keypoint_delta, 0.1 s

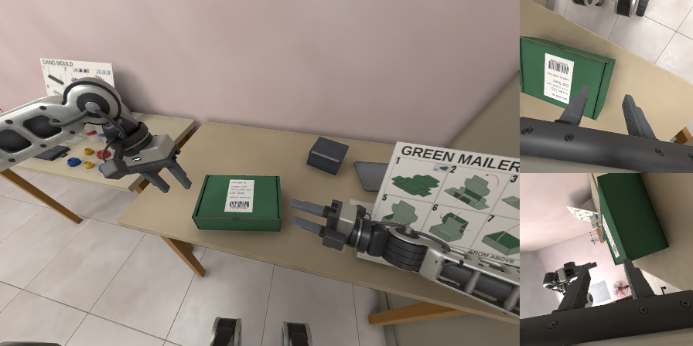R 87 367 224, -87 16 47, 11 98 -14, 50. L -202 316 267, 26 97 -1, -97 26 2, 50. Base. Head 3 46. Camera 480, 0 72 70, 100 0 0

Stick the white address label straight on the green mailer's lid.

R508485498 L500500500
